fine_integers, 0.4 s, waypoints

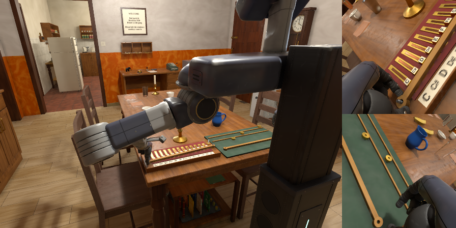R 402 -528 862, 0 0 -100, 83 56 0, 18, tips 15 24 124, 15 70 126, 6 43 74, -10 40 66, -21 39 60. L 399 307 810, 0 0 -100, -92 39 0, 8, tips 15 -30 124, 15 -62 125, 7 -45 62, -10 -43 56, -22 -42 50. Base. Camera -413 464 1375, 88 -30 -36, -33 -94 -1
40160,-52804,86197,-14660,-27772,-16,1788,1482,2369,12443,1503,6999,12564,590,4314,7371,-962,3996,6572,-2144,3887,5953,39852,30681,80964,17410,-26142,39,820,1492,-3014,12417,1533,-6209,12504,668,-4460,6249,-995,-4311,5598,-2183,-4197,5042,0,0,0

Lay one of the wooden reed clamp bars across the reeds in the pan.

40224,-52851,81923,-14666,-27773,-1,1942,1464,2357,12443,1503,7099,12564,577,4330,7399,-969,4075,6528,-2114,3917,5875,39851,30687,81762,17402,-26135,55,1593,1482,-2373,12419,1540,-6824,12502,667,-4361,6750,-995,-4111,5898,-2183,-3997,5442,5,-1,5
